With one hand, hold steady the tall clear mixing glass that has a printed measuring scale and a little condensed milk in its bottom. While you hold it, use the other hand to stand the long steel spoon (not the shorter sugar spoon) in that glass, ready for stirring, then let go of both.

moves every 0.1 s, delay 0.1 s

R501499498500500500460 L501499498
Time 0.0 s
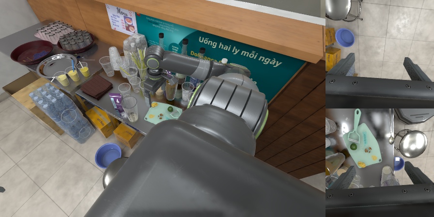C554 R492636366500600500448500415110e563592352 L344657258500600500448500415110e403609214

R501502497500500500460
R502506495500500500460
R503515491
R503525486500499500460
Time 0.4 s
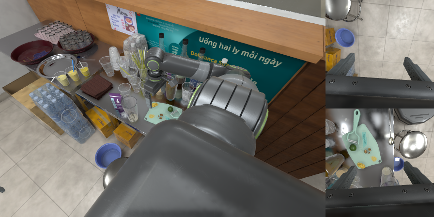C554 R492638365500600500448500415099e563594351 L344657258500600500448500415110e403609214

R504534481500499500460
R506539479501500500460
R506542478501500500460
R506543477500499500472
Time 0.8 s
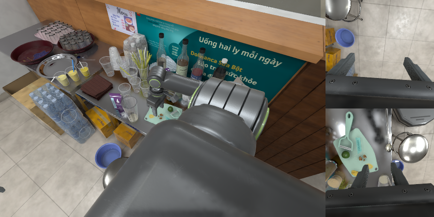C554 R494657356500600500449500414034e564612335 L344657258500600500448500415110e403609214

R505543478
R505543480
R505544482
R504545485501499501500
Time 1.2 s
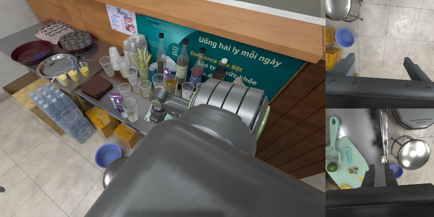C554 R496674349500600499449500414020e563621321 L344657258500600500448500415110e403609214

R503543488
R502538491
R501529495
R501518497500500500500
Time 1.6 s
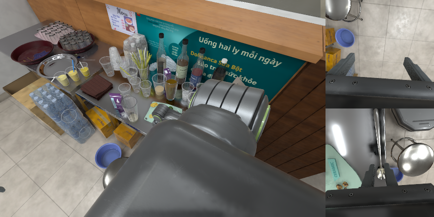C554 R497693344500600500450500413020e560628307 L344657258500600500448500415110e403609215

R501509498
hold
hold
hold
hold
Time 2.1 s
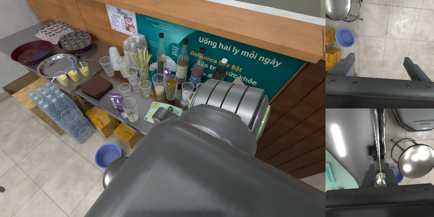C554 R497697344500600500450500413020e558630304 L344657258500600500448500415110e403609215

hold
R500498499
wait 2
R501500499
R501503499
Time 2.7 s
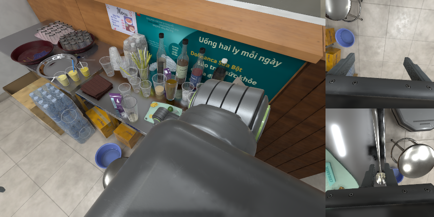C554 R497696344500600500450500413020e558630304 L344657258500600500448500415110e403609215

R500508499
R499514499
R500517499
R501514499
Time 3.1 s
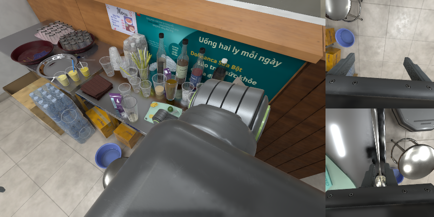C554 R497702344500600500450500413020e556631303 L344657258500600500448500415110e403609215

R501509499
R500504499
R500502499
hold
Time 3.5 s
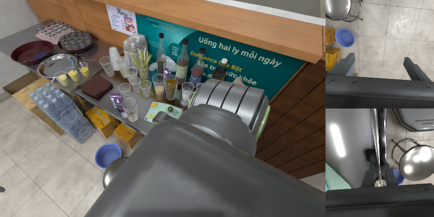C554 R497704344500600500450500413020e555631303 L344657258500600500448500415110e403609215

hold
R500501499500500500480
R500499499
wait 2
R501499499
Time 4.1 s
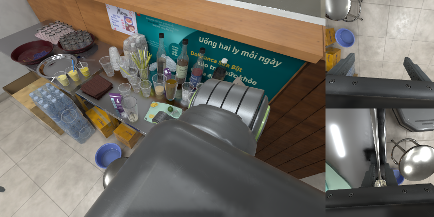C554 R497704344500600500450500413019e555631303 L344657258500600500448500415110e403609215

hold
hold
hold
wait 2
R501492500501499499500 L501499502501501500460
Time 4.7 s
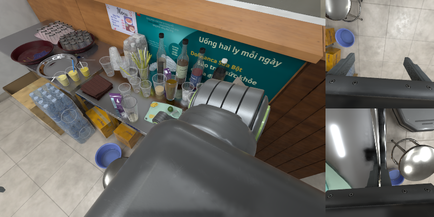C554 R497704344500600500450500413004e555631303 L344657258500600500448500415110e403609215

R501483501503497498500 L502498505502502500460
R501472502506493496500 L504496510504504499460
R500463503508490494500 L505494515505506499500
R497459505509488492500 L506493521506508499500
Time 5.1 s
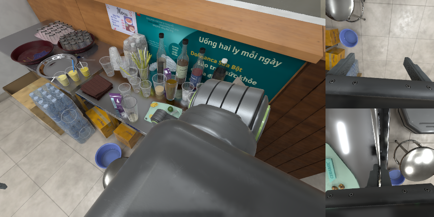C554 R498695345504600507457508410004e557631302 L345656262501600504444504417105e403608215

R495459507510487491500 L508492525508509499460
R492460509510487491500 L510491527509510499460
R490462510511487492500 L510490528509511499464
R488465510511487492500 L510489528509511499500
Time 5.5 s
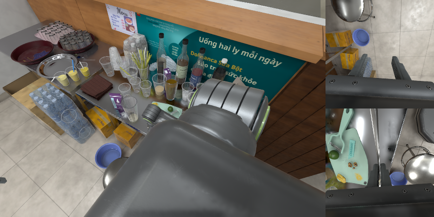C554 R495677349513596523478526406004e553633301 L349653274504599515433514427047e404607219

R487467511511487491500 L511489527509510499500
R485469512511487491500 L512488527509510499500
R483471512511487491500 L511487527510510499500
R483472513511487491500 L512486526510510500500
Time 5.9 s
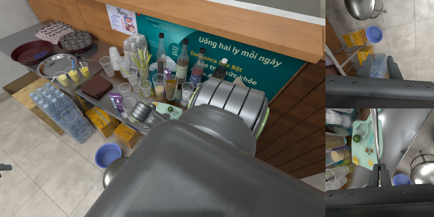C554 R487662355519588544504545411004e538637297 L354647288509595529421525444033e404604224

R482473513511487492500 L513486526510510500500
R481474513510487492500 L513485526510510500500
R481474513510487492500 L513484525509510500500
R480475512511486492500 L514484525509509500500
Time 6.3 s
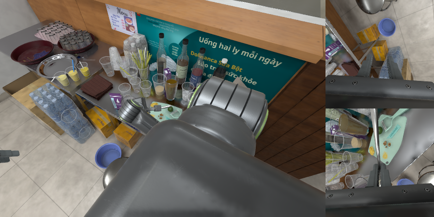C554 R479650361519577561527556422004e527638295 L359641300515590541414532461033e405602229

R480477511511486492500 L515483525510509500500
R480478509511487492500 L515482524510510501500
R479479508511487492500 L515482524510510501500
R478479507511487492500 L516481524511509501500
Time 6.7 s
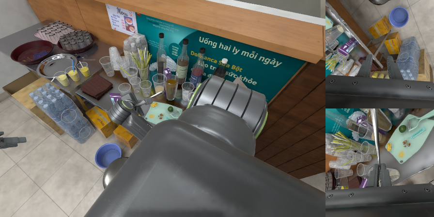C554 R471642365514565575547562437004e521638291 L364634310520584550409535477033e406600232

R478481506511487492500 L516481523511509501500
R477482505511486492500 L516480522510509501500
R477483503511486492500 L517479522510508501500
R477484502511487492500 L517478522511508501500
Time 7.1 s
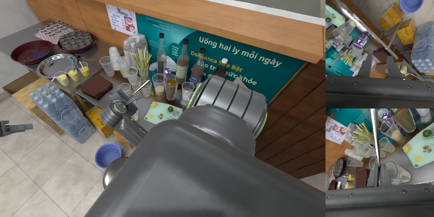C554 R460633368505550586566563459004e514638286 L371626321526576559407536495033e407597236

R476485502511487492500 L517478521511509501500
R475486501510487492500 L518478521511509501500
R476487499510487492500 L519478521511508501500
R475489498511486492500 L519477519511507502500
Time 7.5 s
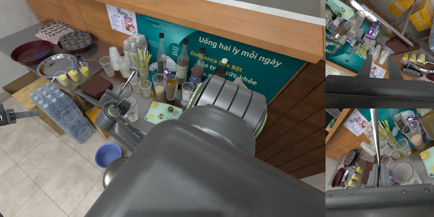C554 R448627369491534593581558487004e509637280 L379616333534565568407533516033e409593241

R475489498511486492500 L519475518512507502500
R475489497510487492500 L519474518512508501500
R474490496511487492500 L519475518511508501500
R474491495511486492500 L520475517512507502500
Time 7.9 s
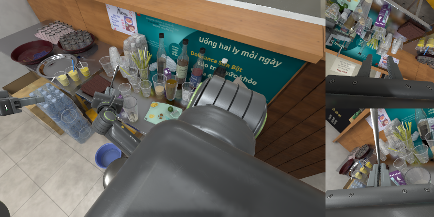C554 R436622368475521595587547513004e507636278 L387605342541553574409526532033e410590245

R474492494510486492500 L521475516512507502500
R474493493510487492500 L520474515512506502500
R473494493511487492500 L520474514511506501500
R473494492511486492500 L517477512510505501500
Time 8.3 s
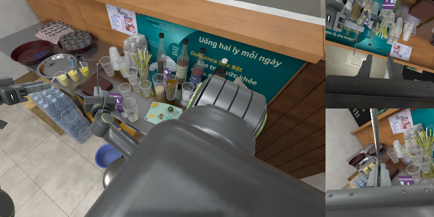C554 R425620366460511591588534534004e506636277 L395595349546542578411518543033e412588248

R473494492510486492500 L513482509508504501500
R473494492510487492500 L510488505505503501500
R474495491510487492500 L507492502504502500500
R476495491510488492500 L504496499
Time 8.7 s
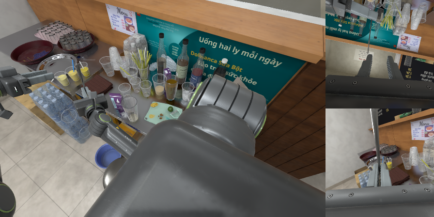C554 R413618363443503582582515556004e505636280 L400589353550535579414512550033e413585250

R478496492509489493500
R484497494506492495500
R491497495504495497500
R497498497502497499500
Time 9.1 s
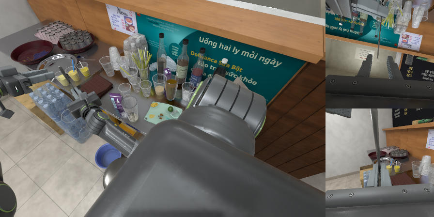C554 R404617360432500573573500568004e503636283 L400588353551534579414512550033e414586251

R500499498
hold
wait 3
L501498496
R501499498 L502497496
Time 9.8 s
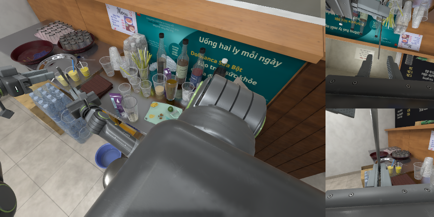C554 R404617360431500572572500569004e503636284 L400588353551534579414512550033e414586250

hold
hold
hold
L504500501
